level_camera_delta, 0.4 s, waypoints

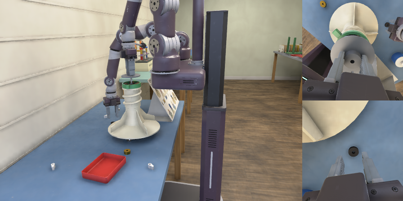R -257 495 1326, -1 100 0, -90 -1 -43, 42. L -114 201 1175, 1 100 -1, -41 1 91, 37. Base. Camera 548, -1 29 96, 100 4 0

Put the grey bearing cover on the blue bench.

R523420500500578500500 L476474467500500500490 B500500500
